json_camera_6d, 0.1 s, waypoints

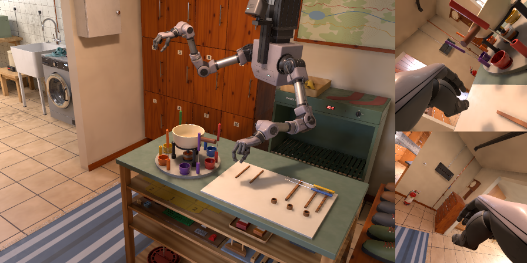R -253 -545 2253, -44 88 18, -73 -24 -64, 30, tips 15 25 125, 22 69 125, 5 70 125, -11 40 66, -27 38 59. L 202 139 1689, -32 95 -4, 88 31 36, 18, tips 15 -31 124, 22 -63 125, 5 -64 126, -11 -40 66, -27 -38 60. Base. Camera 931, 3 -91 -41
{"right": {"position": [-0.253, -0.545, 2.253], "rotation": [0.515, 0.416, -0.749, -0.733, -0.239, -0.637], "gripper": 0.030, "thumb": [0.015, 0.025, 0.125], "index": [0.022, 0.069, 0.125], "middle": [0.005, 0.070, 0.125], "ring": [-0.011, 0.040, 0.066], "little": [-0.027, 0.038, 0.059]}, "left": {"position": [0.202, 0.139, 1.689], "rotation": [-0.348, -0.081, 0.934, 0.882, 0.308, 0.356], "gripper": 0.018, "thumb": [0.015, -0.031, 0.124], "index": [0.022, -0.063, 0.125], "middle": [0.005, -0.064, 0.126], "ring": [-0.011, -0.040, 0.066], "little": [-0.027, -0.038, 0.060]}, "base": [0.000, 0.000, 0.000]}

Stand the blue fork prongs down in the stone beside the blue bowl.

{"right": {"position": [-0.252, -0.542, 2.253], "rotation": [0.515, 0.416, -0.749, -0.734, -0.238, -0.636], "gripper": 0.030, "thumb": [0.015, 0.025, 0.125], "index": [0.022, 0.069, 0.125], "middle": [0.005, 0.070, 0.125], "ring": [-0.012, 0.041, 0.066], "little": [-0.027, 0.038, 0.059]}, "left": {"position": [0.204, 0.140, 1.689], "rotation": [-0.348, -0.080, 0.934, 0.883, 0.307, 0.355], "gripper": 0.017, "thumb": [0.015, -0.031, 0.124], "index": [0.022, -0.063, 0.125], "middle": [0.005, -0.063, 0.125], "ring": [-0.011, -0.040, 0.066], "little": [-0.027, -0.038, 0.060]}, "base": [-0.006, 0.003, 0.039]}
